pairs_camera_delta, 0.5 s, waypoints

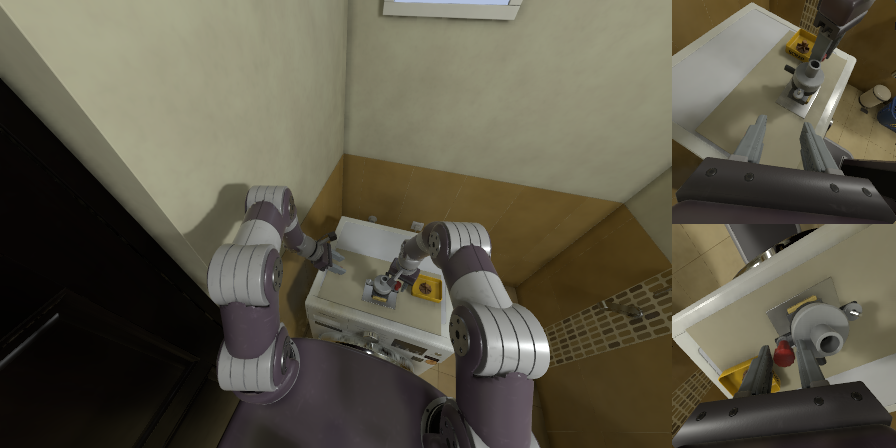R 238 234 862, -1 68 73, -83 -41 37, 35. L 18 156 856, 69 45 57, 9 73 -68, 48. Base. Camera 914, 0 -67 -74

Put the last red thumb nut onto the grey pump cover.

R: position x=+0 y=+0 z=+0 rotation rx=+0.6 ry=-43.1 rz=-46.7 | L: position x=-10 y=-16 z=+42 rotation rx=-10.5 ry=-23.0 rz=+3.3
